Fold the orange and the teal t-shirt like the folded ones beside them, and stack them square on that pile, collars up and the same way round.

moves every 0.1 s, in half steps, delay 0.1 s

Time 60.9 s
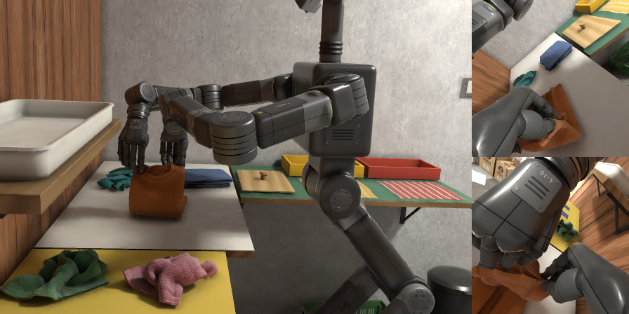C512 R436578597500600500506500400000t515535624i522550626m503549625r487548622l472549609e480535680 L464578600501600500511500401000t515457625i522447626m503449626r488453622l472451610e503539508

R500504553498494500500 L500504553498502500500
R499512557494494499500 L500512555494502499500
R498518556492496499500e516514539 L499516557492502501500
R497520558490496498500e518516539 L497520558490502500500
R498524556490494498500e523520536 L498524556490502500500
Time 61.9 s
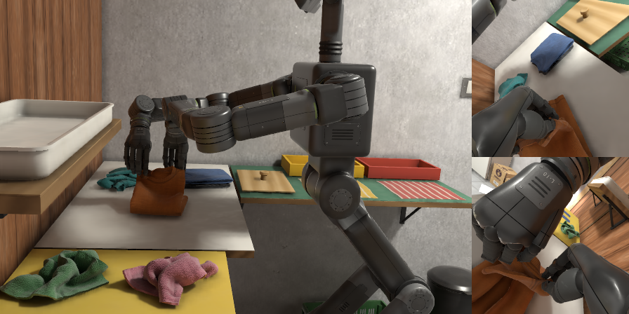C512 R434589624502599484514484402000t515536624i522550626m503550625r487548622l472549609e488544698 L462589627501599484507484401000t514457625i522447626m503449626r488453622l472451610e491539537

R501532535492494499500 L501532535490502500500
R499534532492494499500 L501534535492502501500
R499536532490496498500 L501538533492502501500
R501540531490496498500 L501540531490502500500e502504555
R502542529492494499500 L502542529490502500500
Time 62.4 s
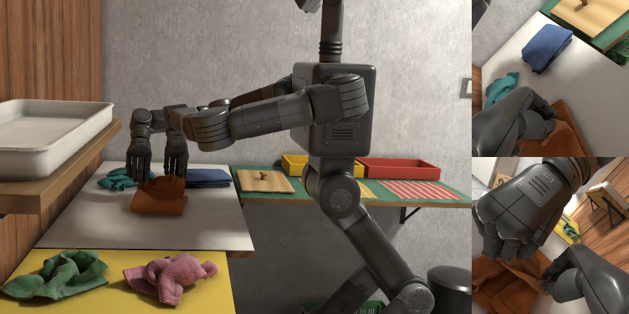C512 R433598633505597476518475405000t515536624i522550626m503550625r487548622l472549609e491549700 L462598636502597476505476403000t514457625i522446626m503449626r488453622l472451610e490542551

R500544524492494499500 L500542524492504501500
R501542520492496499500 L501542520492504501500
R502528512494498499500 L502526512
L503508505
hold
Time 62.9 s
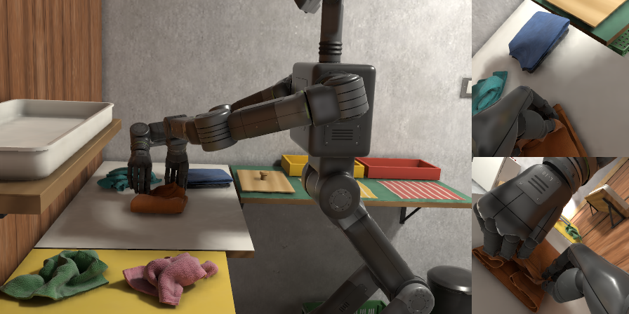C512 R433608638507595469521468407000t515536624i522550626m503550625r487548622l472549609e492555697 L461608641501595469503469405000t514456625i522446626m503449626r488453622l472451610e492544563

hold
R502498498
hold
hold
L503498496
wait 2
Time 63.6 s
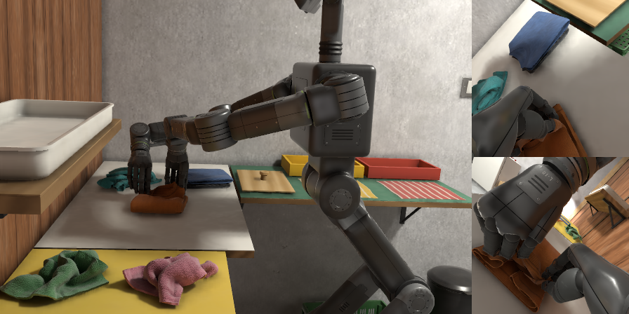C512 R433608638507595470521469407000t515536624i522550626m503550625r487548622l472549609e492555697 L461608641501595469503469405000t514456625i522446626m503449626r488453622l472451610e492544563

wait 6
R504498503500504500500 L505498497
R507500505500508500500 L507500495500502500500
R509502507500510500500 L507502495
R507500507500512500500e514498524 L509502495500504500500
R507500507500512500500 L509500495500504500500
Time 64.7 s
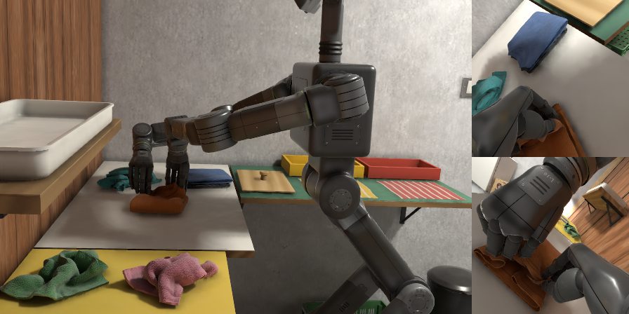C512 R434608639506595469517469406000t515536624i522550626m503550625r487548622l472549609e494555700 L462608640501595469502469405000t514456625i522446626m503449626r488453622l472451610e492544562

R507500507500510500500 L509500495
R506500503500506500500 L507500495500502500500
hold
R502498498
hold
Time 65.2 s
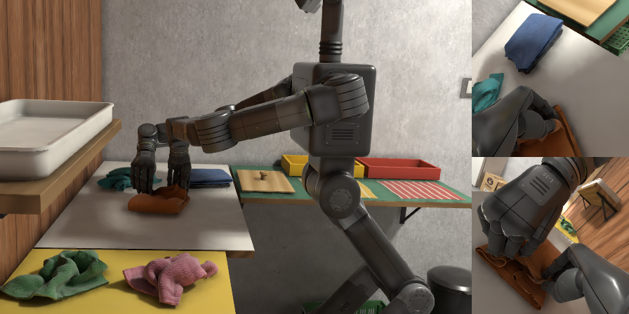C512 R434609641504595469510469406000t515536624i522550626m503550625r487548622l472549609e497555704 L463609640500595469499469405000t514456625i522446626m503449626r488453622l472451610e492545561

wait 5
R502498502508502501500t505536483 L502498500508500499500
R501498504516504502500t503528488i498485493m502495496r500504500l499504501 L501498504514500500500t504474487i497515493m502505496r499495500l499495500
R501498506518504503500t501507497i499504500m501510500r500510500l498511501 L501498504518500501500t502498497i498498498m501491499r499487501l497486501
R503498509518504503500t501487500i501518500m501517500r499523500l500522501 L503496509518500501500t501519500i499484500m501480500r499477500l499478501
R502498510516504500500t502482500i503520500m500520500r500519501 L503496509516500498500t501525500i500482499m500483500r499477501l501480500
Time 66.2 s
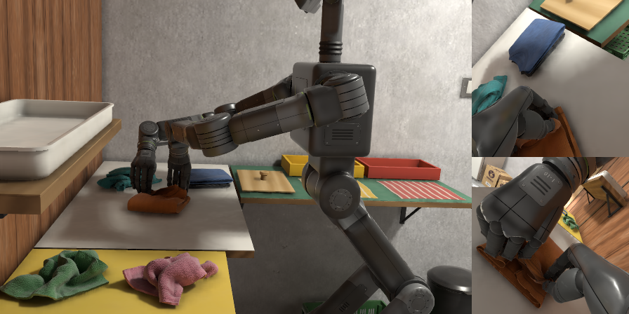C512 R434609642502597477508477403001t513537624i517552626m504553625r487551622l471553610e497553706 L463609641500597477499477403000t514455624i521445626m504446625r487448622l471446610e492547558

R502498510514502500500t501480500i503519499m500518499r501511499l501512499 L502498512514500498500t501527500i500483499m500485500r501486499l502487499
R502498514512502500500t500491500i501510499m500509500r501507499l501507499 L502498514512500500500t501519499i500492499m500494500r501494499l502493499
R504498517510502502500t500499500i500503499m500502500l501505499 L501498518510498502500t501513499i500498500
R505498523510504502500i499500500r500504500 L503498523510500502500t500501500
R504496527510504500500 L502498527510500500500t500495501
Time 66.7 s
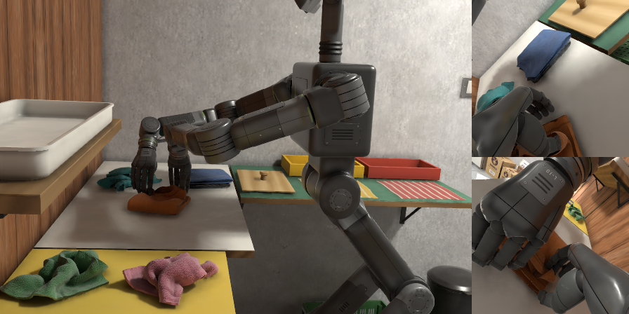C512 R434609646501599488506488401041t515519624i521574625m504575625r487572621l472575609e497551708 L463609645500599489500489401045t515486623i521426625m504427625r487427622l472425610e494550557

R502496529508502499500 L501498531508500499500t499493501
R502498529508502501500i500499500 L501498533508500499500t500495501
R503498531508502501500 L503500533508500501500t500496501
R503498531508504499500 L503500533508500501500
R502498529506504499500 L504498529506500501500e504496525
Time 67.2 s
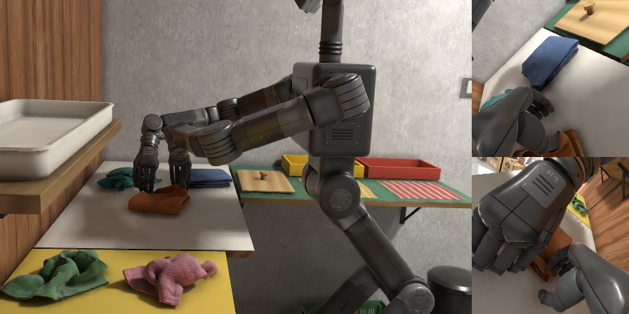C512 R434609654500600496503496400039t515520624i521574625m504574625r487574621l473576609e499549711 L463609654500600496499496400039t515481624i521426625m504426625r487427621l473424610e495552562

R503498523504504501500 L503498523504500501500
R503498519504504501500 L502498516504500501500
R502496512 L504496511t500499499
R501488508502504500500 L506488503502498500500
R501476504500504500500 L506476501500496500500
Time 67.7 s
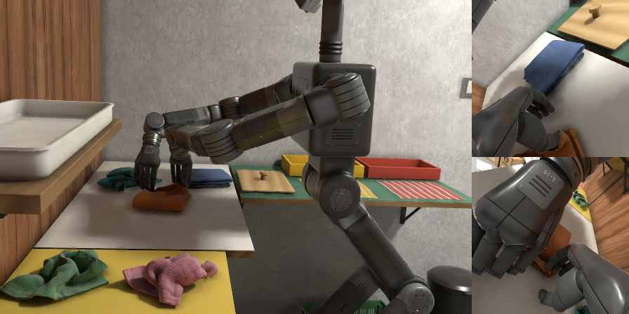C512 R434609660500600500500500400039t515520624i521573625m504574625r487574621l473576609e500547714 L463609660500600500499500400038t515479625i521426625m504426625r487426621l473424610e496552567

R502460502500506500500e502478514 L506462499500492500500
R500450502500506500500 L506452499500490500500
R500448502500508500500 L507448497500488500500t500501500
R500454498500508500500 L506452499500488500500
R500470498 L504470499500492500500
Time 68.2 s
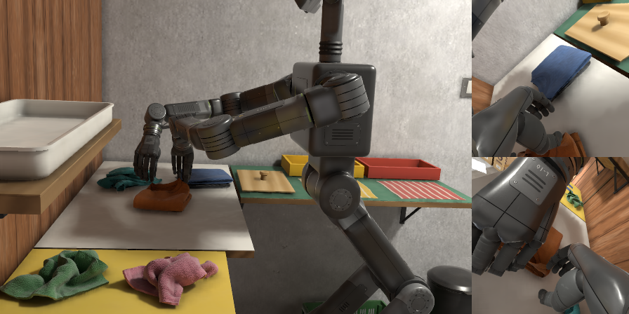C512 R434600662500600500495500400038t515520624i521573625m504574625r487574621l473576609e501543717 L464600660500600500506500400037t515479624i521426625m504427625r487426621l473424610e494548564

hold
hold
hold
hold
hold
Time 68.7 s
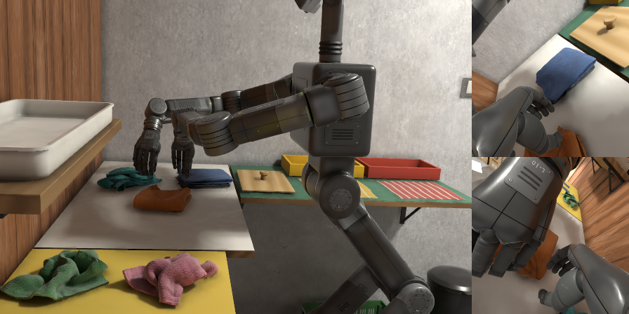C512 R434597662500600500493500400038t515520624i521573625m504574625r487574621l473576609e501542718 L464597660500600500510500400038t515479624i521426625m504427625r487426621l473424610e493546563

R505496497
hold
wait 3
R505488491500514500500t500494500i500506500m500506500r500507500l500506500 L510488471500494500500
R507478483500528500500t500488500i500512500m500512500r500512500l500512500 L519476444500488500500
R509472479500534500500t500484500i500516500m500516500r500515500l501512500 L521470428502486500500e490488420
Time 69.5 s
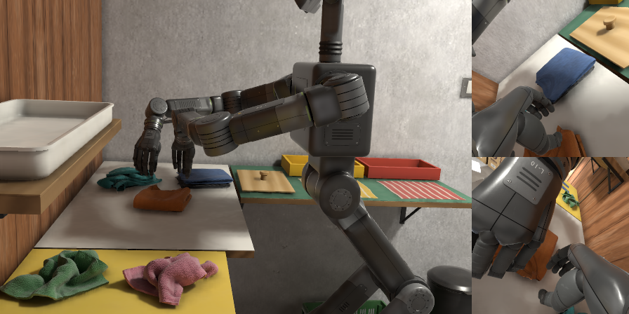C512 R434596661500600500489500401040t515519624i521574625m504575625r487575621l473577609e502541719 L465596659501600500511500401038t515479624i521426625m504426625r487426621l473424610e493546561

R509472479500534500500t500482500i500518500m500517500r500517500l500512498 L523472431502486500500
R509474481500534500500t501484501i500517500m500518500r500516500l500512496 L520474434500486500500
R509476481500534502500t500484499i500515499m500517500r500514500l499513494 L520476436498486500500
R509478481500536502500i500509499l499510495 L518476438498484500500
R509480479500536500500i500504499r500506500l499507496 L520476438500484500500
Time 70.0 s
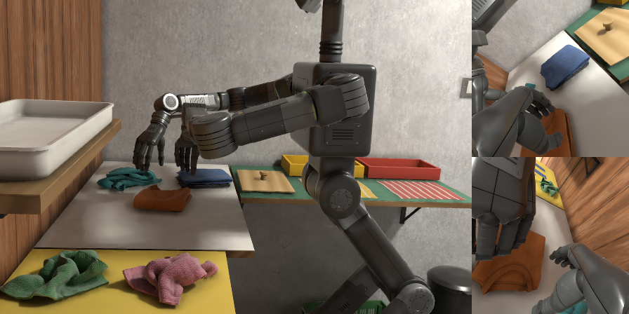C512 R436590656500600500460500408093t515493625i521602625m504601626r487600622l473597606e506538724 L470590641500600500524500403038t515479624i521426625m504427625r487426621l473424610e492544541

R510484477500534498500t500497499r500504500 L517478442500484500500
R510484477500534500500e503486507 L517480444500486500500
R512486477500536500500 L514482446500486498500
R512488477500536500500 L514484449500484500500
R512494477500534500500 L513488451498484500500
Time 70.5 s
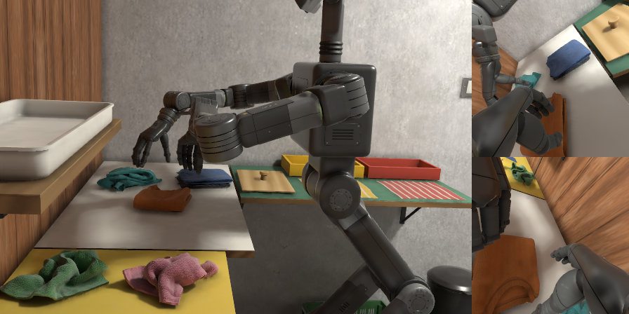C512 R438586651500600500434500425096t515488623i521606624m504607626r487607622l472601604e507535726 L475585627500600501537501407038t515479624i521426625m504427625r487426621l473424610e495543527

R510494477500534500500 L513490453498484500500e512490459
R510496477500536500500 L511492455500484500500
R510496475500536500500 L509492455500484500500
R510498475500536500500 L509494457500484498500
R510500473500534500500 L508494459500482500500
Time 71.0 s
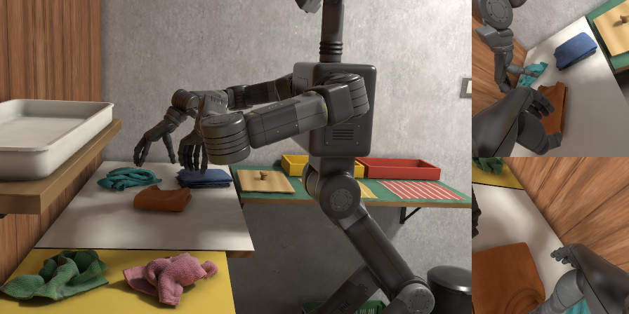C512 R440586646500600500414500449096t515487623i521606624m504607625r487607622l472601604e505537724 L477582615500600500551500414038t515479624i521426625m504427625r487426621l473424610e499542516

R512500474500534500500 L510494461500482500500
R512500474500536500500 L510494461500482500500
R510500475500536500500 L508494461498482500500
R510502473500536500500e473510468 L508494463500482500500
R512504474500536500500 L507496465500482500500
